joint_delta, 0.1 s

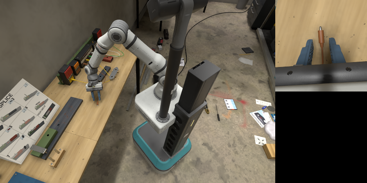R joints -43 41 108 37 46 -135, 350 403 39, -39 23 -89, 51 86 -1, 30. Torso joints 487. Base. Camera -406 578 985, 51 -37 -77, -60 -80 -2

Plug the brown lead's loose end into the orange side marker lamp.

R492518502516481486500 B500500500
